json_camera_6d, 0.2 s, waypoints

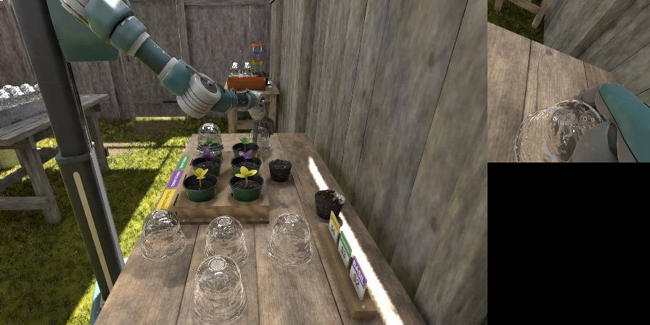R 71 -108 1215, 1 90 45, 43 -41 81, 90, tips 15 -6 125, 21 98 126, 4 98 126, -12 94 122, -28 96 107. Base. Camera 470, -1 -90 -43
{"arm": {"position": [0.071, -0.108, 1.215], "rotation": [-0.904, -0.185, 0.386, 0.428, -0.406, 0.808], "gripper": 0.090, "thumb": [0.015, -0.006, 0.125], "index": [0.021, 0.098, 0.126], "middle": [0.004, 0.098, 0.126], "ring": [-0.012, 0.094, 0.122], "little": [-0.028, 0.096, 0.107]}, "base": [0.000, 0.000, 0.000]}

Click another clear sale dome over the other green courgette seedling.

{"arm": {"position": [0.069, -0.143, 1.193], "rotation": [-0.904, -0.185, 0.386, 0.427, -0.408, 0.807], "gripper": 0.088, "thumb": [0.015, -0.006, 0.125], "index": [0.021, 0.098, 0.126], "middle": [0.004, 0.098, 0.126], "ring": [-0.012, 0.094, 0.122], "little": [-0.028, 0.096, 0.107]}, "base": [0.000, 0.000, 0.000]}
